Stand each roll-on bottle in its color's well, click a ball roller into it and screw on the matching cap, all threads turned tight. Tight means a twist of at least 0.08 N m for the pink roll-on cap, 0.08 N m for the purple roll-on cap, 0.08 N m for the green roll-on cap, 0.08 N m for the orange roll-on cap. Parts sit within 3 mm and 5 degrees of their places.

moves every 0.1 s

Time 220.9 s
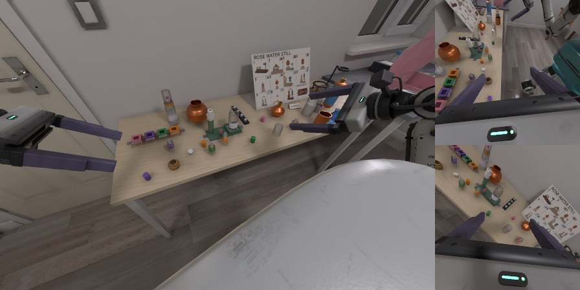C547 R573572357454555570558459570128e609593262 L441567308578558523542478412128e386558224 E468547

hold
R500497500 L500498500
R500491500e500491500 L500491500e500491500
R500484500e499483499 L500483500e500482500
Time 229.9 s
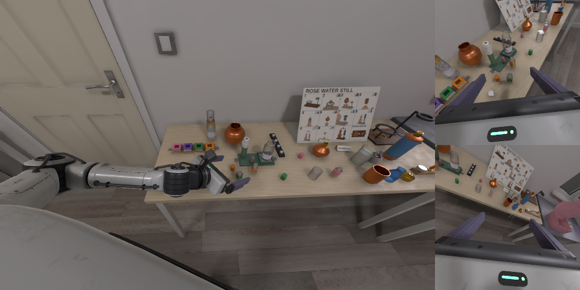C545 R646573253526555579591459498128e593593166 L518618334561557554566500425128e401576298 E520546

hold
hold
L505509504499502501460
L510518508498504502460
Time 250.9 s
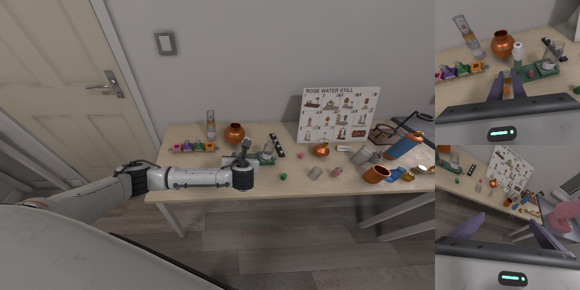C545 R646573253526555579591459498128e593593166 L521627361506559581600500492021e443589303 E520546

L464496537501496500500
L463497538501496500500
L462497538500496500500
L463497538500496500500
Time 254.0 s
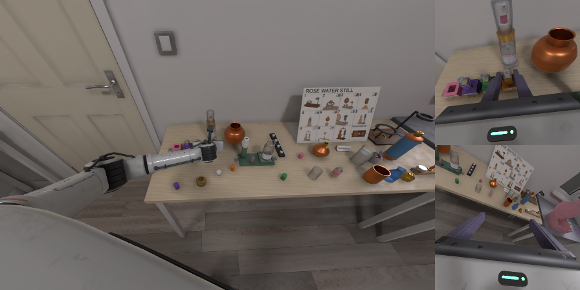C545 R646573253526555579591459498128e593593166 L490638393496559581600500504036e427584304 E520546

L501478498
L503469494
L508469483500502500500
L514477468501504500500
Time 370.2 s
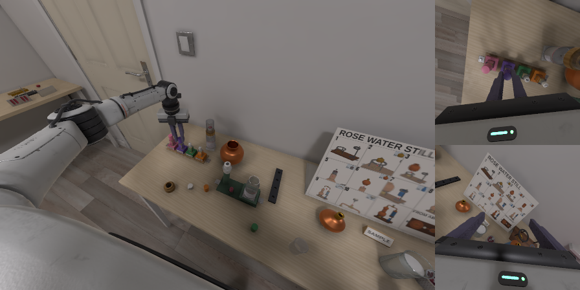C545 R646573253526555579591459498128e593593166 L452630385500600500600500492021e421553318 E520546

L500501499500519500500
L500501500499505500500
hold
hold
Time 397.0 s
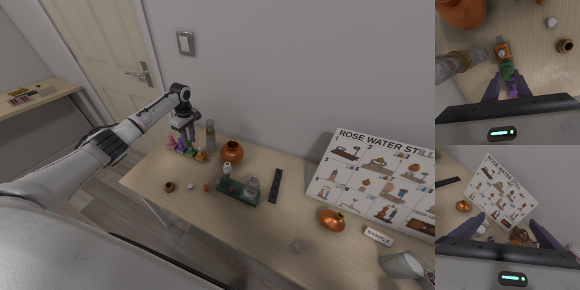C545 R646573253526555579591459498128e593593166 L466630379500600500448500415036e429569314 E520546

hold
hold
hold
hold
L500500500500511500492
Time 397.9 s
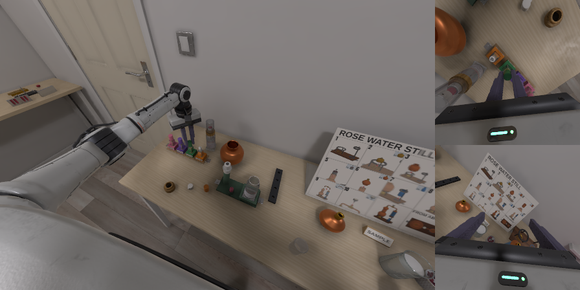C545 R646573253526555579591459498128e593593166 L466630379499600500409499459021e427568315 E520546

L500500500500555499500
L501500500500555500500e496492503
L501500500500554500500
L501500500500554500500
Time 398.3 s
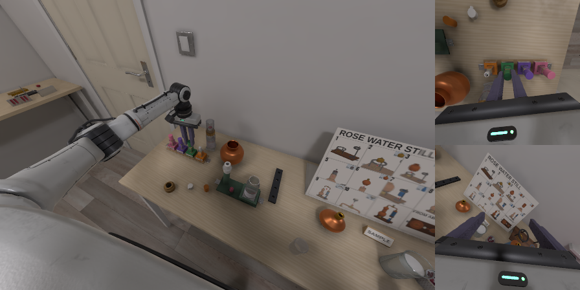C545 R646573253526555579591459498128e593593166 L466630379499600500408499540021e426565315 E520546

L501500500500555500500
L501500500499555500500
L501501500499554499500
L501501500500555499500
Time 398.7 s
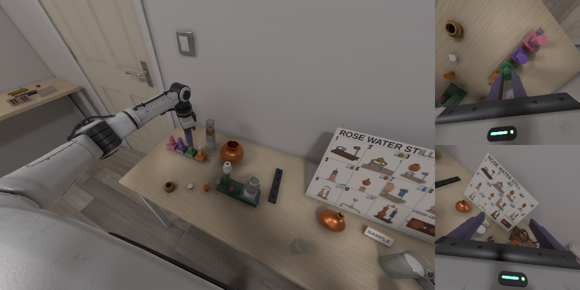C545 R646573253526555579591459498128e593593166 L466630379499600500467500595021e425563316 E520546

L501501499500555499500
L501501499500555500500
L500501500500555500500e498493502
L500501500499554500500
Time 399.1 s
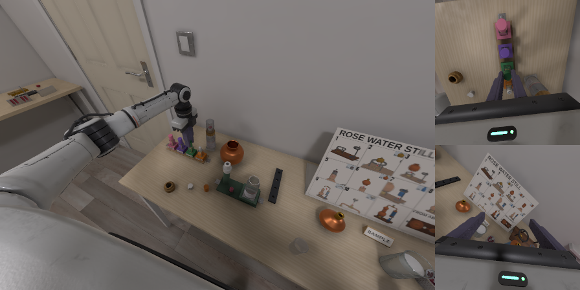C545 R646573253526555579591459498128e593593166 L466630379499600501549500587021e424561316 E520546

L500501500499554500500
L500501500500555500500
L500501499500555499500
L500501499500553500500
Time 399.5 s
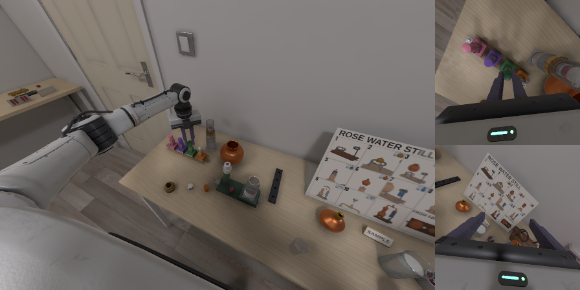C545 R646573253526555579591459498128e593593166 L466630379500600500595500533021e424560317 E520546

L500501500500549500500
L500501500499537500500
L500501500499517500500
L500501500500504500500
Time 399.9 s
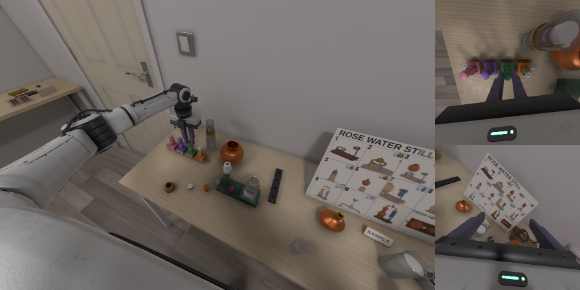C545 R646573253526555579591459498128e593593166 L466630379500600500596500471021e424559317 E520546

hold
hold
L500501500500500500510
hold
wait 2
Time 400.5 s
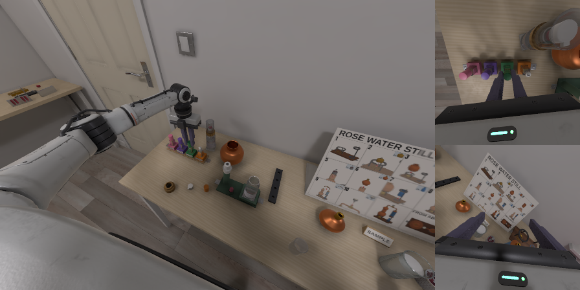C545 R646573253526555579591459498128e593593166 L466631379500600500595500469030e424559317 E520546

hold
L500499500
L500499500500489500500
L500500500500470500500e500499501
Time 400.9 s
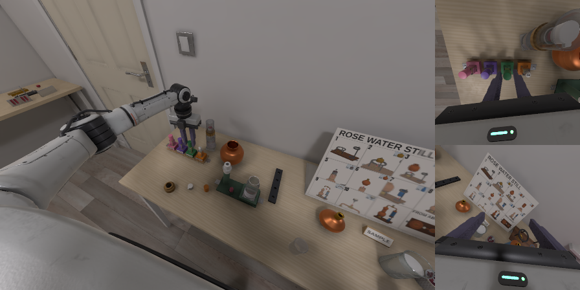C545 R646573253526555579591459498128e593593166 L466631379500600500596500472031e424560317 E520546

L500500500500456500500
L500499501500449500500
L500500500500446500500
L500501500500445500500
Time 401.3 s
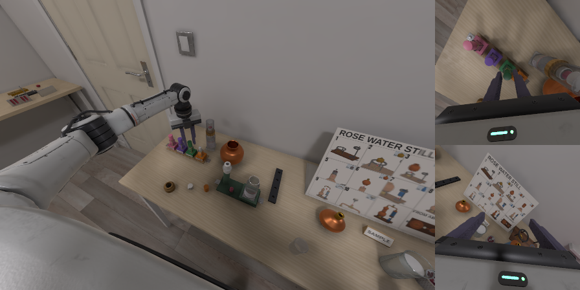C545 R646573253526555579591459498128e593593166 L466630379500600500588500548031e424560317 E520546

L500500499500445500500
L500500500500445500500
L500500500500446500500e501501500
L499501500500446500500
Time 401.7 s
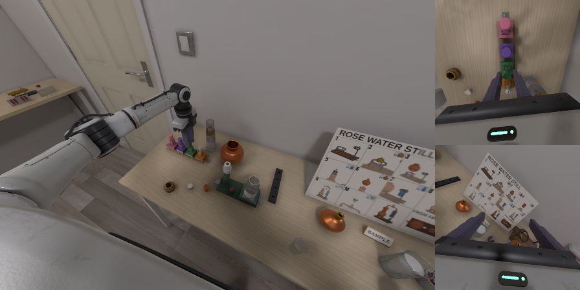C545 R646573253526555579591459498128e593593166 L466630379500600500533500594031e424562316 E520546

L499500500500445500500
L500500499499445500500
L500500500500446500500
L500500500500446500500
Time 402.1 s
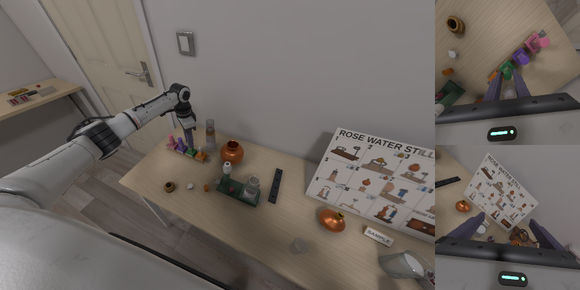C545 R646573253526555579591459498128e593593166 L466630379500600500444500583031e425564316 E520546

L500500500500445500500
L501500500500445500500e502502500
L500500500500446500500
L500500500500446500500
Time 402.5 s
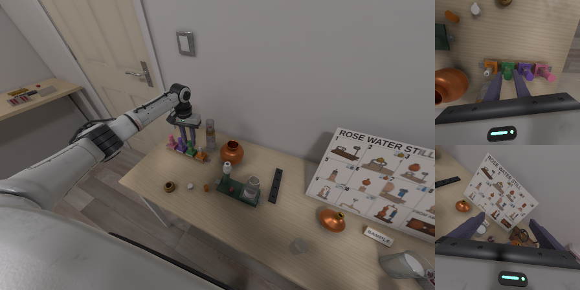C545 R646573253526555579591459498128e593593166 L466630379500600500403500524031e426566315 E520546

L500501500500445500500
L500500500500445500500
L500500500500447500500
L500500500500451500500
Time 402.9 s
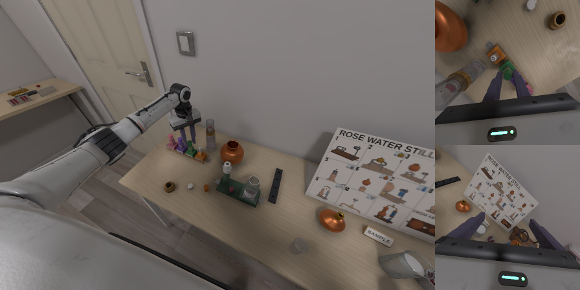C545 R646573253526555579591459498128e593593166 L466630379499600500423500437031e428569314 E520546

L500500500500463500500
L501500500500483500500
L500500500500496500500
hold
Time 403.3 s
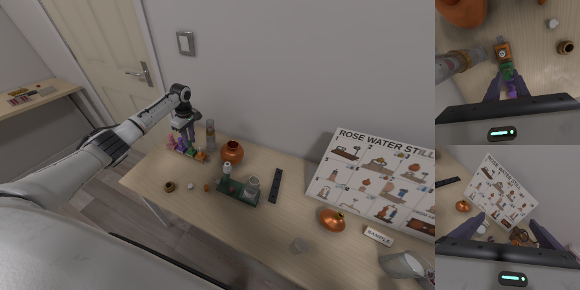C545 R646573253526555579591459498128e593593166 L466630379499600500448500415031e429570314 E520546

L499500500500501500484
hold
L500500500500500500500
hold
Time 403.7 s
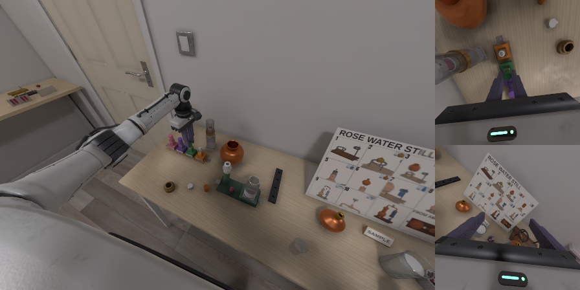C545 R646573253526555579591459498128e593593166 L466630379500600500448500415021e429570314 E520546

hold
hold
L500500500500511500492e497496501
L500500500500530500500
L500500500500544499500
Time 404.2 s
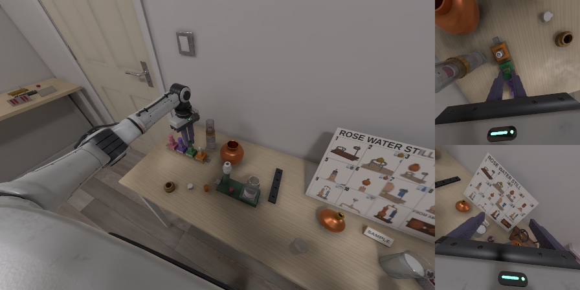C545 R646573253526555579591459498128e593593166 L466630379499600500431500428021e428569314 E520546

L500500500500551500500
L501501500500554500500
L501501500500554500500
L501501500500554500500
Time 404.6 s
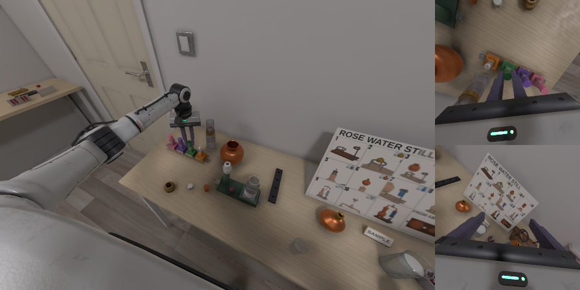C545 R646573253526555579591459498128e593593166 L466630379499600501400499499021e427567315 E520546

L501501500500555500500
L500501500499555499500e496492502
L500501499499555499500
L501501499500554500500
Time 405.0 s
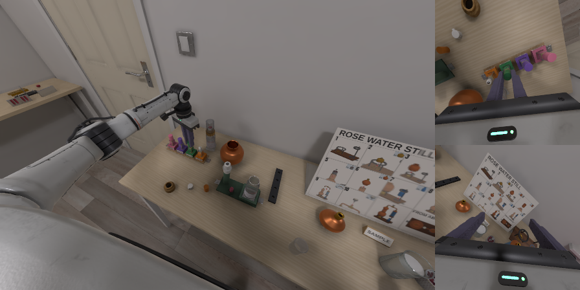C545 R646573253526555579591459498128e593593166 L466631379500600500432500574021e425564316 E520546

L501501499500554500500
L500501499499555500500
L500501500499555500500
L500501500499555500500
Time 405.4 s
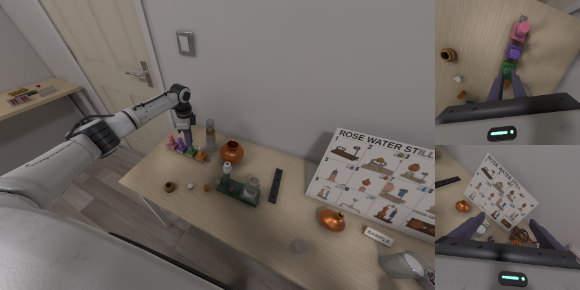C545 R646573253526555579591459498128e593593166 L466631379500600501499499600021e425563316 E520546

L500501499500555500500
L500501499500554500500e497495501
L500501500500554500500
L500501500499555500500
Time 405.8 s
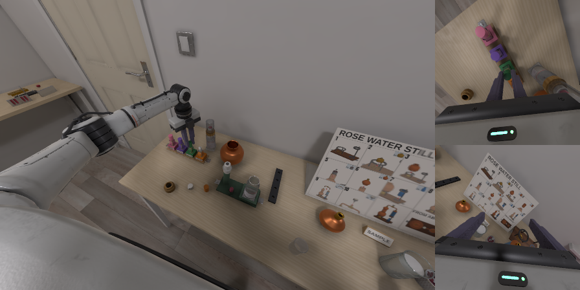C545 R646573253526555579591459498128e593593166 L466631379500600501580500560021e424561317 E520546

L500501500499555500500
L500501500500553500500
L500501500500549500500
L500501500500537500500
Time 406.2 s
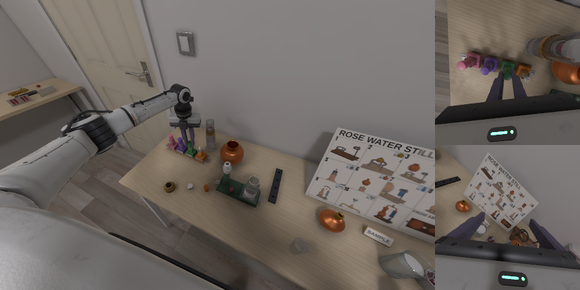C545 R646573253526555579591459498128e593593166 L466631379500600500599500485021e424560317 E520546

L500501500500517500500
L500501500500504500500
hold
hold
L500501500500500500510
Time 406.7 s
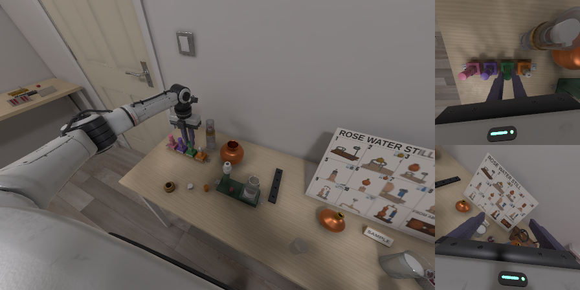C545 R646573253526555579591459498128e593593166 L466631379500600500595500470021e424560317 E520546

hold
hold
hold
L500499500500489500500e499497501
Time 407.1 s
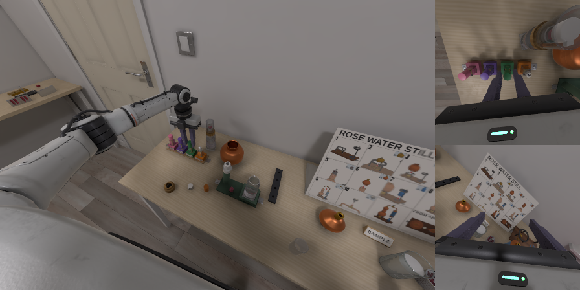C545 R646573253526555579591459498128e593593166 L466631379500600500596500472031e424560317 E520546

L500499500500470500500
L500499501500455500500
L500501500500448500500
L500500500500446500500
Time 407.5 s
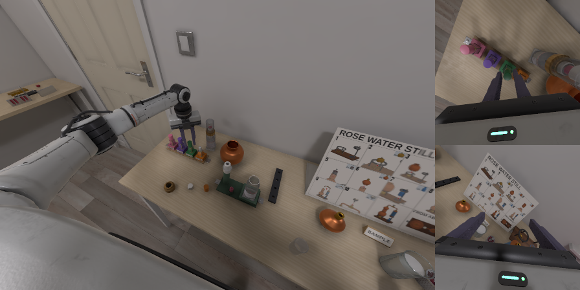C545 R646573253526555579591459498128e593593166 L466631379500600500596500529031e424560317 E520546

L500500500500446500500
L500500500500446500500
L500500500500445500500e501501500
L500500500500445500500
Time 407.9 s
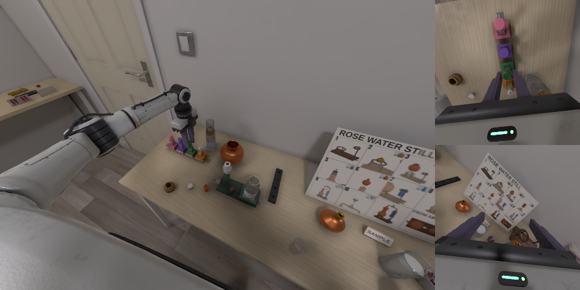C545 R646573253526555579591459498128e593593166 L466631379500600500543500590031e424562316 E520546

L500500500500446500500
L500501500500446500500
L500500500500445500500
L500500500499445500500
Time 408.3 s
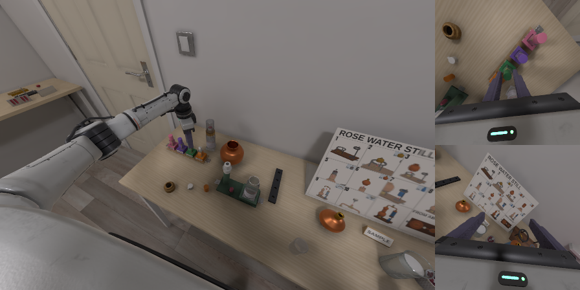C545 R646573253526555579591459498128e593593166 L466631379500600501462499592031e425564316 E520546

L500500500499446500500
L500500500500446500500e501502500
L500500500500445500500
L499500500500445500500
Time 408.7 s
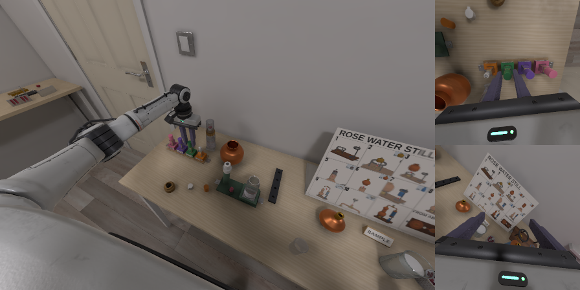C545 R646573253526555579591459498128e593593166 L466631379500600500403500524031e426565315 E520546

L500500499500445500500
L501500500500446500500
L501500500500446500500
L500501500500447500500
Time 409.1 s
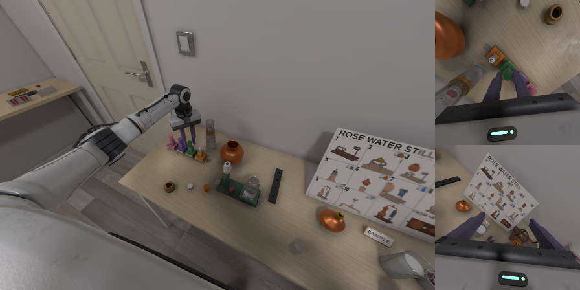C545 R646573253526555579591459498128e593593166 L466631379500600500417500445031e428568314 E520546

L499500500500450500500e502503499
L500500500500463500500
L500500500500483500500
hold
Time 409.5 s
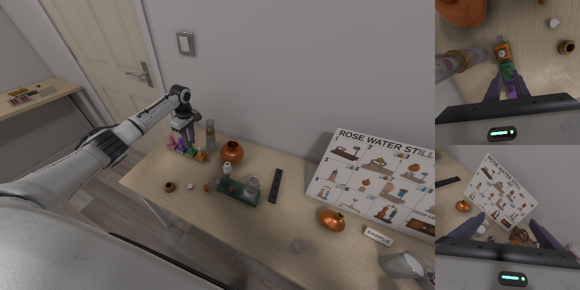C545 R646573253526555579591459498128e593593166 L466631379500600500448500414031e428570314 E520546

hold
L500500500500501500484
hold
L500500500500500500500
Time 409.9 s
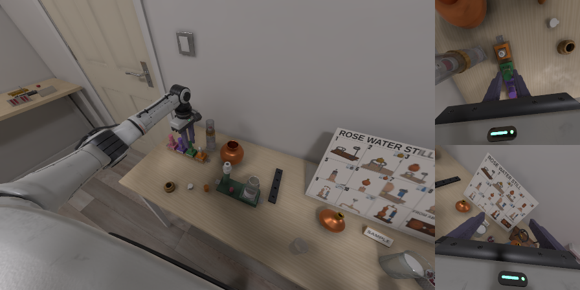C545 R646573253526555579591459498128e593593166 L466631379500600500448500415031e428570314 E520546

hold
hold
hold
L500500500500511500500
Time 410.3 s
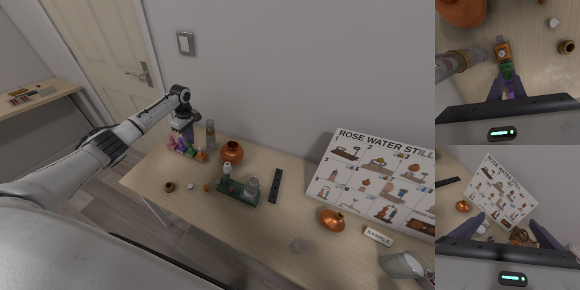C545 R646573253526555579591459498128e593593166 L466631379500600500446500416022e428570314 E520546

L500500500500530500500
L500500500500544500490
L500500500500551500500
L500500500500554500500
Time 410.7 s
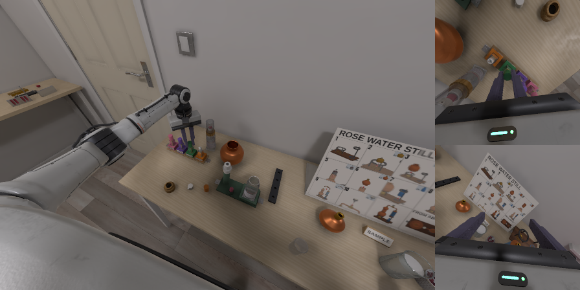C545 R646573253526555579591459498128e593593166 L466631379500600500409500459022e427568314 E520546

L500500500500554500500
L501500500500554500500e496492503
L501500500500555500500
L500500500500555500500
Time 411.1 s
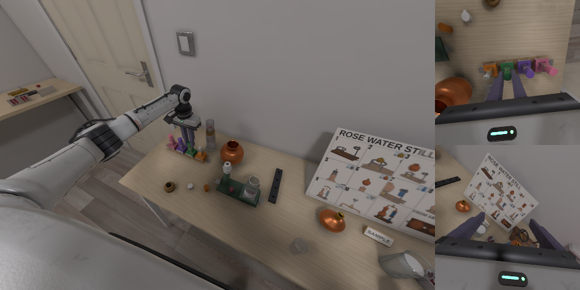C545 R646573253526555579591459498128e593593166 L466631379500600501413499549021e426565315 E520546

L500500500500554500500
L501501500499554500500
L501501500499555500500
L501501499500555500500
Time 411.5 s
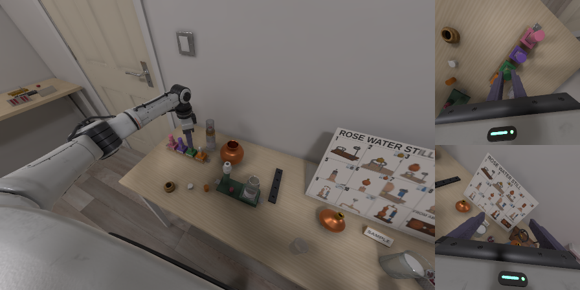C545 R646573253526555579591459498128e593593166 L466631379499600500478500598021e426564316 E520546

L500501499500555499500
L500501499500555500500
L500501500500554500500e498494502
L500501500499554500500
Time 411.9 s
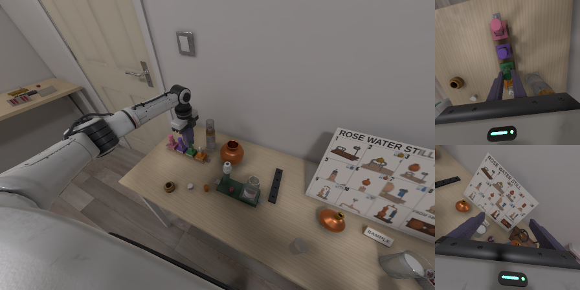C545 R646573253526555579591459498128e593593166 L466632379500600501557500582021e424562316 E520546

L500501500499555500500
L500501499500555500500
L500501499500555500500
L500501499500553500500
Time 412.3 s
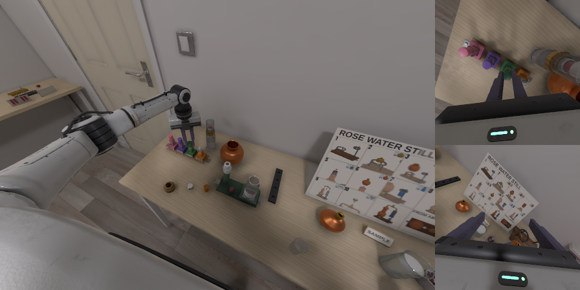C545 R646573253526555579591459498128e593593166 L466632379500600500597500524022e424560317 E520546

L500501500500551500500
L500501501500538500500
L501501501500518500500
hold
